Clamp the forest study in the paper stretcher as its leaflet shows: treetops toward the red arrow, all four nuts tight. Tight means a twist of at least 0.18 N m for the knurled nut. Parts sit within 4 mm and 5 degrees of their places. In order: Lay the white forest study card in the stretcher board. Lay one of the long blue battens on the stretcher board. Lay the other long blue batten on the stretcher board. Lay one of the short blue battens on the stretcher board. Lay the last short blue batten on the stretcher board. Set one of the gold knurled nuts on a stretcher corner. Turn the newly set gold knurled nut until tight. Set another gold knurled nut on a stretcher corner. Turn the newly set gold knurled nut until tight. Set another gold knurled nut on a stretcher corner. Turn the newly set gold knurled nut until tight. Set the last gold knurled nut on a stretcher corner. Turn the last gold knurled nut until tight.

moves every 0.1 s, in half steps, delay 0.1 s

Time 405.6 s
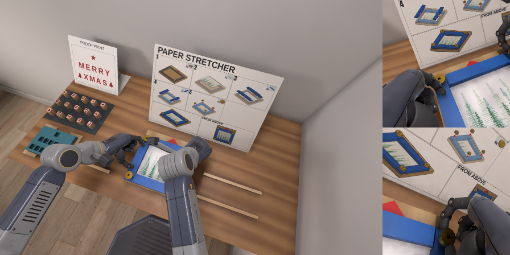C562 R507659305500600500557500582005t507533607i528561609m507545569r490541561l479541555e509616207 L458656304540590485467498406046t514494623i515411624m507457574r490460566l479461559e404614214

Rt508503497i494496497 Lt500493500
Rt508503497
Rt508503497i495494497
Ri496493497 Lt499493501
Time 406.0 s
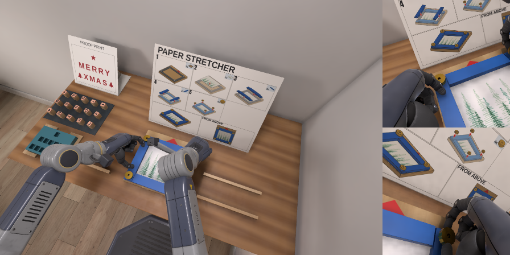C562 R507659305500600500557500582009t514532607i522565609m507545569r490541562l478541556e509616207 L458656304540590485467498406045t514494623i515410624m507457574r490460566l479461559e404614214

Rt503498499i496499499m500500501
Rt502497499i499501499 Lt499493501
Rt501496500i500504500
Rt499497500i502503500
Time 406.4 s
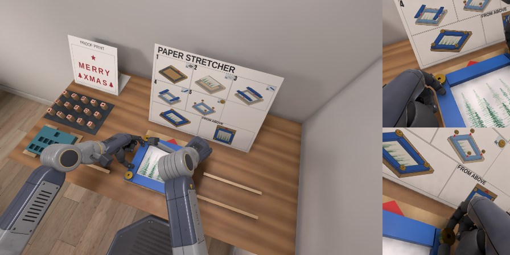C562 R507659305500600500557500582013t518528606i517567608m507545570r490541562l478541556e509616207 L458656304540590484467498406045t514493624i515411624m507457574r490460566l479461559e404614214

Rt494499500i506501500 Li498497501
Rt489501500i510498500 Lt499493500
Rt487503500i511495500
Rt491504500i508495500
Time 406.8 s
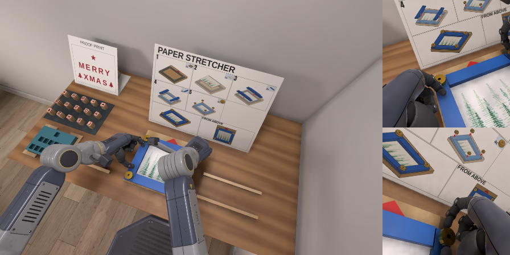C562 R507659305500600500557500582015t510527606i526568609m507545570r490541562l478541556e509616207 L458656304540590485467499405044t514493624i515411625m507457574r490460566l479461559e404614214

Rt498506499i502494499
Rt503508499i497492498 Li499496499
Rt505508499i495492498
Rt506505499
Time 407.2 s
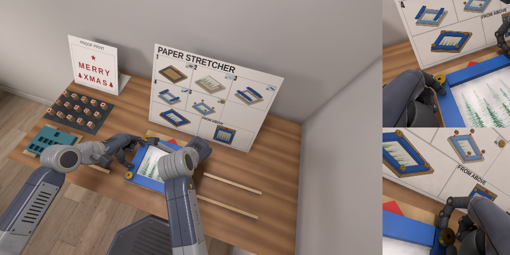C562 R507659305500600500557500582005t505533606i530561608m507545570r490541562l478541556e509616207 L458656304540590485467499405044t514493624i515411625m507457574r490460566l479461559e404614213

Ri496495498
R502502500t506503498i495496497
Rt507503498i495496497 Li498497499
Rt507503498i494496497
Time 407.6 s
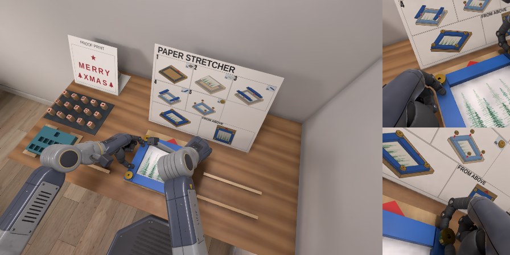C562 R507659305500600500557500582006t508533607i527562609m507545570r490541562l478541556e509616207 L458656304540590485467499406044t514493624i515411624m507457574r490460566l479461559e404614214

R502502502500500500500t508503497i495495497
R502502502t507503497i494494497
Rt507503497
Ri497493497 Lt499494500
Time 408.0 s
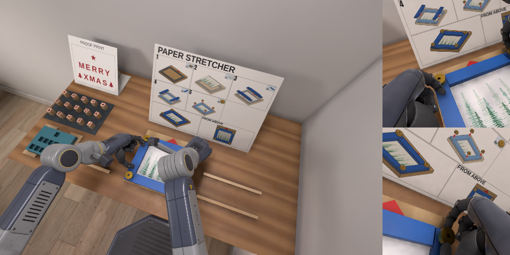C562 R507659305500600500557500582009t515531607i520566609m507545570r490541562l478541556e509616206 L458656304540590484467498406045t514493624i515410624m507457574r490460566l479461559e404614214

Rt502498499i498500499
Rt500496500i499503500
Ri501503500
Rt496498500i504502500
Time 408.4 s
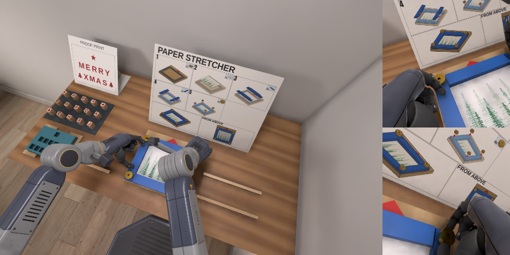C562 R507659305500600500557500582014t518528606i517567609m507545570r490541562l478541556e509616206 L458656304540590484467498406045t514493623i515411624m507457574r490460566l479461559e404614214

Rt491500500i509499500 Li499497501
Rt487502500i511497500
Rt489503500i510495500
Rt495505500i504494499
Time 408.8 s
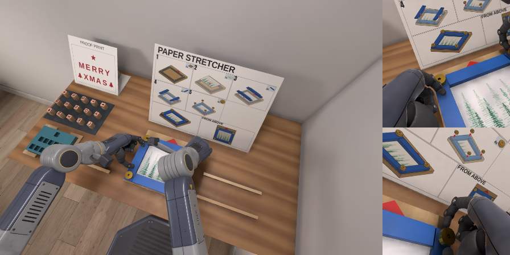C562 R507659305500600500557500582013t507528606i528566609m507545570r490541562l478541556e509616206 L458656304540590485467499405044t514493623i515411624m507457574r490460566l479461559e404614214

Rt501507499i499493498
Rt505508499i495492498
Rt506506499 Li498497499
Ri496495498
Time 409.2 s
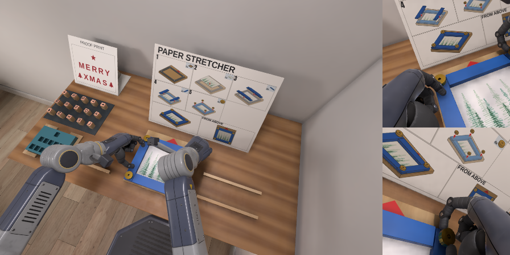C562 R507659305500600500557500582005t506533606i529561608m507545570r490541562l478541556e509616207 L458656304540590485467499405044t515493623i515411625m507457574r490460566l479461559e404614213

Rt505503498i496495497
Rt506503498i495496497 Lt499493500
Rt507503498i494496497
Rt508502498
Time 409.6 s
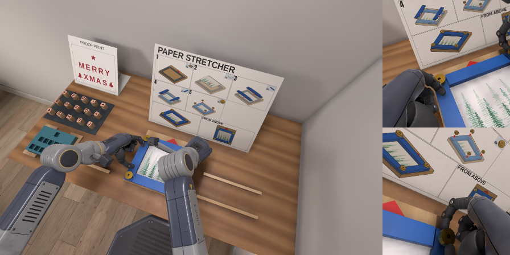C562 R507659305500600500557500582006t508533607i526563609m507545570r490541562l478541556e509616207 L458656304540590485467499406044t514493623i515411624m507457574r490460566l479461559e404614214

Rt508503497i495494497
Rt508503497i496493497
R502502502i496493497
Rt503498499i497499499
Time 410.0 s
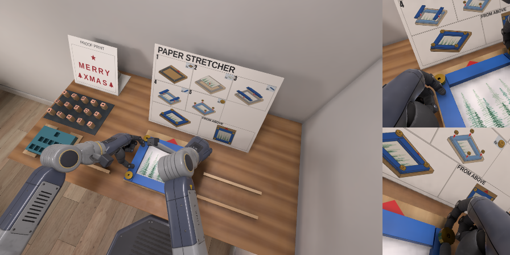C562 R507659305500600500557500582010t516531607i520565609m507545570r490541562l478541556e509616206 L458656304540590485467499406044t514493623i515410624m507457574r490460566l479461559e404614214

Rt501497499i498502499
Rt501496499i500503499 Lt499493500
Rt498497500i503502500
Rt493499500i507500500
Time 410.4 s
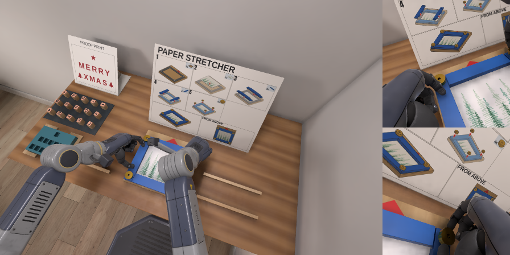C562 R507659305500600500557500582015t518527606i517568608m507545570r490541562l478541556e509616206 L458656304540590485467499406044t514493623i515411624m507457574r490460566l479461559e404614214

Rt488502500i511498500
Rt487503500i511496500 Lt499492500
Rt492504500i507495499
Rt499506500i501493499
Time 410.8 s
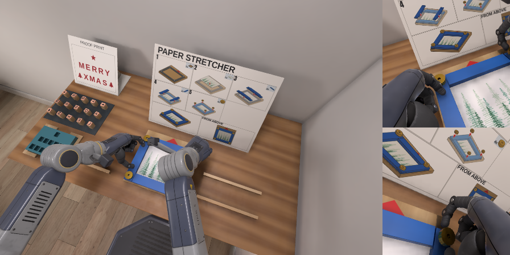C562 R507659305500600500557500582012t505528606i530566609m507545570r490541562l478541556e509616206 L458656304540590485467499406044t514493623i515410624m507457574r490460566l479461559e404614214

Rt504508499i496492498 Li499498501
Rt506508499i495492498
Rt506505499i496494498
Rt506504499i496495498 Li499497500
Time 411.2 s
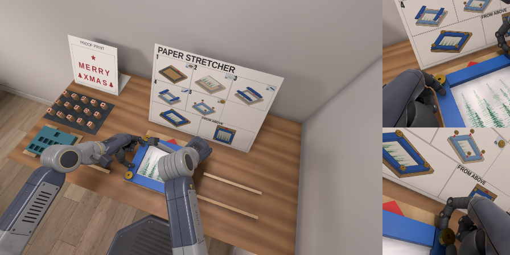C562 R507659305500600500557500582004t506533606i529561608m507545570r490541562l478541556e509616207 L458656304540590486467499405043t515492623i515411625m507457574r490460566l479461559e404614214

Rt506503498i495496497
Rt507503498i494496498
Rt508503497i494496497
Rt508503497i494495497 Li499497499
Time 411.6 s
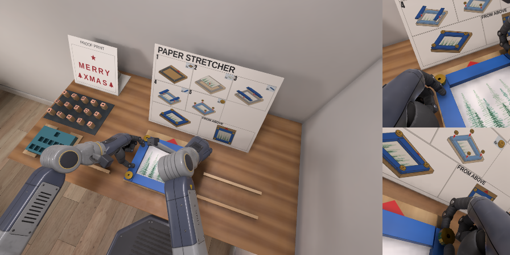C562 R507659305500600500557500582007t510532607i525564609m507545570r490541562l478541556e509616206 L458656304540590486468499405042t515491623i515411625m507457574r490460566l479461559e404613213

Rt507503497i495494497 Lt499495500
Rt506503497i496493497
hold
Rt501497500i498500500
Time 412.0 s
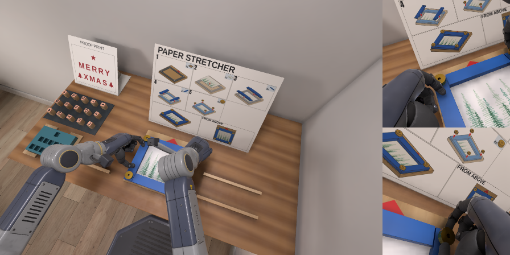C562 R508659305500600500557500582010t517531607i519565609m507545570r490541562l478541556e509616206 L458656304540590485467499405043t515491623i515411624m507457574r490460566l479461559e404614214

Rt500496500i499503500 Lt498495501
Ri501504500
Rt495498500i505502500
Rt490501500i510499500
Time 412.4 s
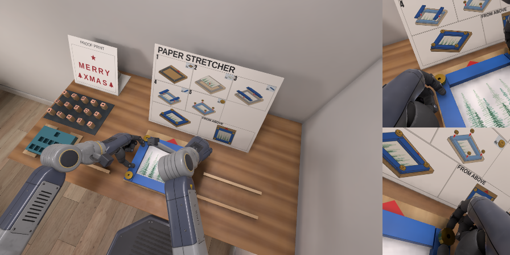C562 R507659305500600500557500582015t517527606i518568609m507545570r490541562l478541556e509616206 L458656304540590485467498406043t515491624i515411624m507457574r490460566l479461559e404614214

Rt487502500i512496500 Lt498496500
Rt490504500i509495500
Rt496505500i503494499
Rt502507499i497492498 Lt498497500
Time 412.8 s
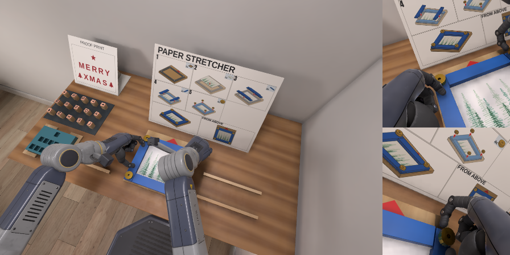C562 R507659305500600500557500582011t504529607i531565609m507545570r490541562l478541556e509616206 L458656304540590485467498406043t515491624i515411624m507457574r490460566l479461559e404614214

Rt505508498i495492497
Rt506505499
Ri496495498 Lt497498500
Rt506503499
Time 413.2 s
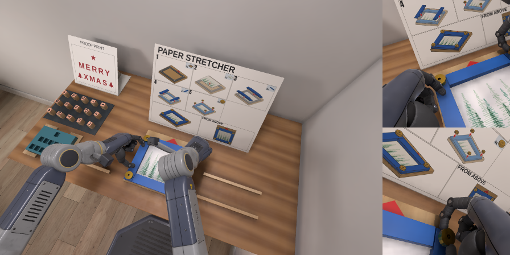C562 R507659305500600500557500582005t506533607i529561608m507545570r490541562l478541556e509616207 L458656304540590485467498406043t515492624i515411624m507457574r490460566l479461559e404614214

Rt507503498i495496498
Rt507503498i494496498
Rt508503497i494496497 Li498496500
Rt508503497i494495497 Li498496501
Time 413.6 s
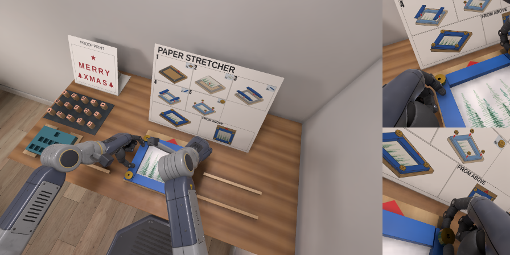C562 R507659305500600500557500582007t510532607i524564609m507545570r490541562l478541556e509616206 L458656304540590485467499405043t515492623i515411624m507457574r490460566l479461559e404614214

Rt507503497 Lt497499500
Rt506504497i497493497
Rt502498499i498499499
Rt501497499i499502499 Li499495499
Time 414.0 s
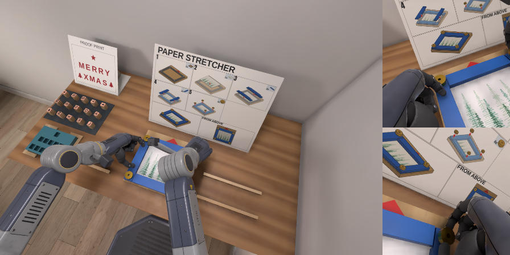C562 R508659305500600500557500582010t517530607i518566609m507545570r490541562l478541556e509616206 L458656304540590486468500405043t515492623i515412625m507457574r490460566l479461559e404614213

Rt501496500i500503500 Lt498499500
Rt497498500i503502500 Li499494499
Rt492499500i508500500
Rt487502500i511497500
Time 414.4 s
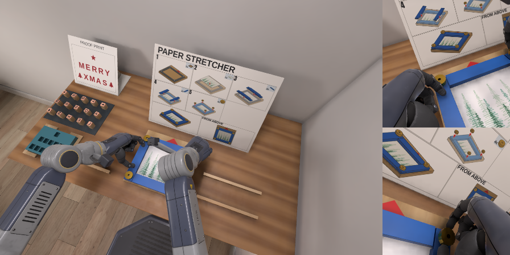C562 R507659305500600500557500582015t516526606i519568609m507545570r490541562l478541556e509616206 L458656304540590486468499405043t515492623i515412624m507457574r490460566l479461559e404614214

Rt488503500i511496500
Rt494504500i506495500 Li499494499
Rt501506499i500493498
Rt505508499i496492498
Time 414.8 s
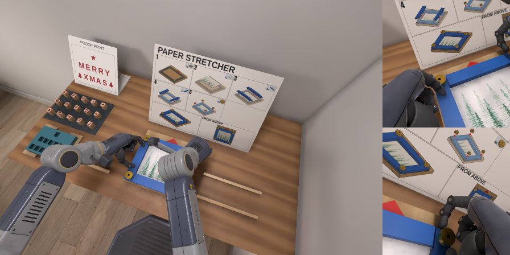C562 R507659305500600500557500582010t504530606i531564609m507545570r490541562l478541556e509616206 L458656304540590485468499405043t515492623i515411624m507457574r490460566l479461559e404614214

Rt506507499i495493498
Rt505505499
Ri495495498
Rt506504498i495496497
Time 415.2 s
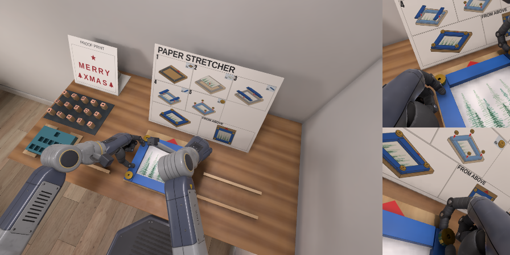C562 R507659305500600500557500582005t507533607i529561609m507545570r490541562l478541556e509616206 L458656304540590485467499405044t515492623i515410624m507457574r490460566l479461559e404614214

Rt507503498i494496497
Rt508503497i494496497
Rt508503497i495495497
Rt507503497i495494497 Lt497500501
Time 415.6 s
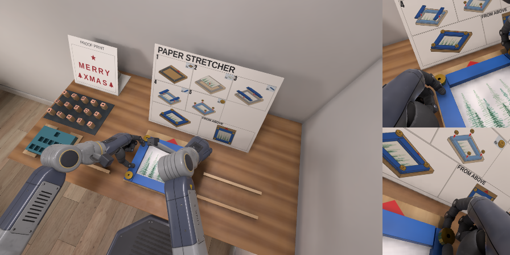C562 R507659305500600500557500583008t512532607i523565609m507545570r490541562l478541556e509616206 L458656304540590485467499405044t515492623i515410624m507457574r490460566l479461559e404614214

Rt506504497 Li498496500
Rt502498499i497499499
Rt501497499i499501499 Li499498500
Rt501496500i500504500 Lt497500500
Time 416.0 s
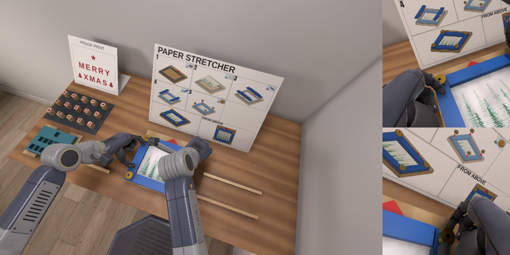C562 R508659305500600500557500582011t518529607i518566609m507545570r490541562l478541556e509616206 L458656304540590485467498405044t515492624i515409624m507457574r490460566l479461559e404614214

Rt499498500i502503500 Li499498500
Rt494499500i506501500 Lt497501500
Rt489501500i510498500 Li499498500
Rt487503500i511495500 Li499499500
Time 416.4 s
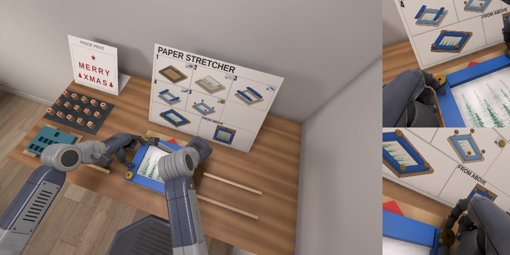C562 R508659305500600500557500582015t514526606i522569609m507545570r490541562l478541556e509616206 L458656304540590485467499405045t515493624i515410624m507457574r490460566l479461559e404614214

Rt491504500i508495500 Lt497501500
Rt497506500i502494499
Rt503507499i497493498
Rt505508499i495492498 Lt497501500
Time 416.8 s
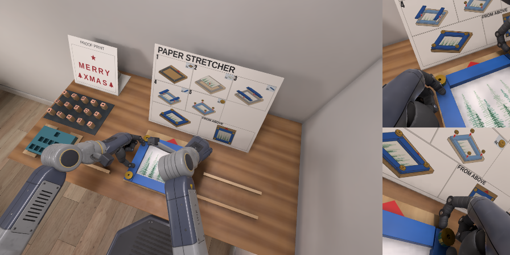C562 R508659305500600500557500582007t504531606i530562608m507545570r490541562l478541556e509616206 L458656304540590485468499405045t515493624i515410624m507457574r490460566l479461559e404614214

Rt506505499 Li499499500
Ri496495498
Rt506503498i495496498 Lt496502500
R500502500t507503498
Rt508503497i495496497
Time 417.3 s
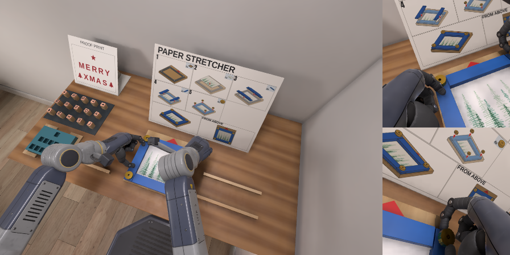C562 R508659305500600500557500582005t507533607i527561609m507545570r490541562l478541556e509616206 L458656304540590485468499405045t515493624i515410624m507457574r490460566l479461559e404614214

Rt508503497i494495497
Rt508503497i494495497 Li499500500
Rt507503497i495494497
Rt506504497
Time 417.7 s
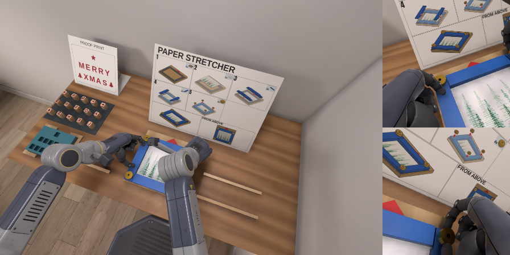C562 R507659305500600500557500583009t514531607i521565609m507545570r490541562l478541556e509616206 L458656304540590485468499405045t515493624i515410624m507457574r490460566l479461559e404614214

Rt502498499i498500499
Rt501496499i499503499
Ri501504500
Rt496498500i504502500
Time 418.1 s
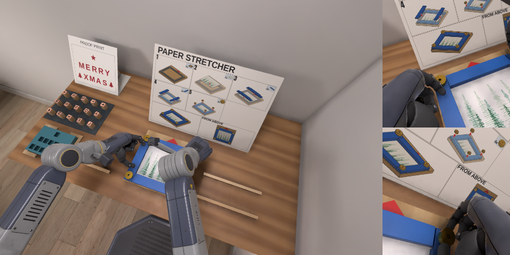C562 R508659305500600500557500582013t518528606i517566608m507545570r490541562l478541556e509616206 L458656304540590485468499405045t515494624i515410624m507457574r490460566l479461559e404614214

Rt491500500i509499500 Lt496502500
Rt487502500i512496500
Rt489503500i510495500
Rt495505500i504495500 Li500500499
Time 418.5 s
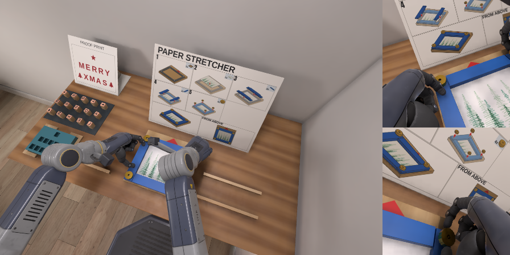C562 R508659305500600500557500582014t509527606i526567608m507545570r490541562l478541556e509616206 L458656304540590485468499405045t515494624i515411624m507457574r490460566l479461559e404614214

Rt501507500i498493499
Rt505509499i495492498 Lt496503499
Rt506506499 Li499500500
Li499500501
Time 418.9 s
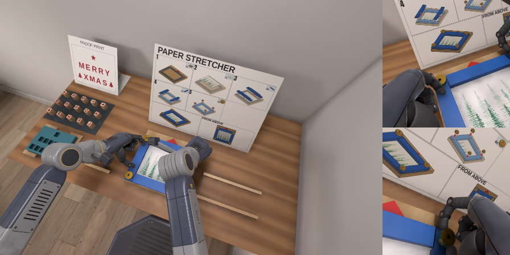C562 R508659305500600500557500582005t505533607i529561608m507545570r490541562l478541556e509616206 L458656304540590484468498405045t515494623i515410623m507457574r490460566l479461559e404614214

Rt506504498i496496497 Lt496502500
Rt506504498i495496497 Lt497503500i499501501
Rt507503497i494496497
Rt508503497i494495497
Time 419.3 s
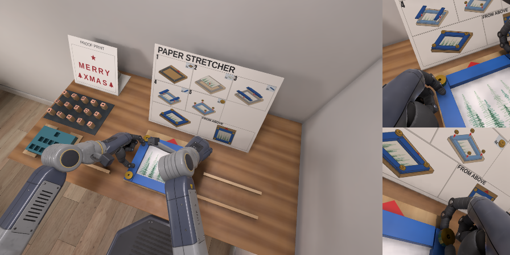C562 R508659305500600500557500582006t508533607i527562609m507545570r490541562l478541556e509616206 L458656304540590485468499405046t515494623i515411624m507457574r490460566l479461559e404614214

Rt509503497i495495497 Lt497504500i499500501
Rt508503497i496494497
Ri497493497
Rt502498499i497499499
